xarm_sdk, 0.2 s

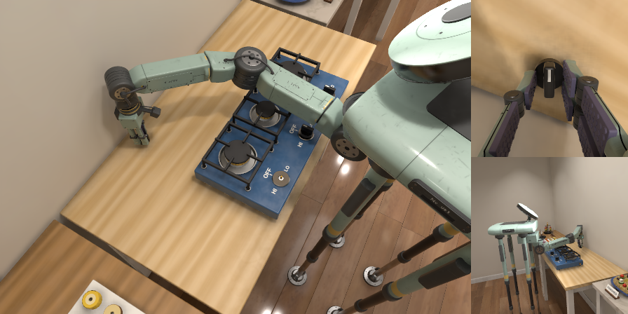R 716 425 32, 0 0 -100, -72 69 -1, 30. Base. Camera 38 607 983, 38 -33 -87, -66 -75 0
arm.set_servo_cartesian([716.1, 424.7, 31.9, -179.7, 0.0, -133.7])
arm.set_gripper_position(213)
base.move(0.0, 0.0, 0.0)

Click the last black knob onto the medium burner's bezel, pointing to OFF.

arm.set_servo_cartesian([715.9, 424.9, 32.0, -179.7, 0.0, -133.7])
arm.set_gripper_position(1)
